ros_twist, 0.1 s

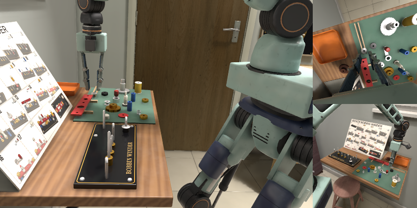R 446 -413 854, -1 1 -100, -92 40 1, 28. Base. Camera 689 492 1137, -46 -81 -35, -88 47 7

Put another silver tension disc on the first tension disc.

twist: {linear: {x: -0.007, y: -0.002, z: -0.013}, angular: {x: 0.00, y: 0.00, z: 0.00}}
gripper: {position: 0.028}
cmd_vel: {linear: {x: 0.000, y: 0.000}, angular: {z: 0.00}}
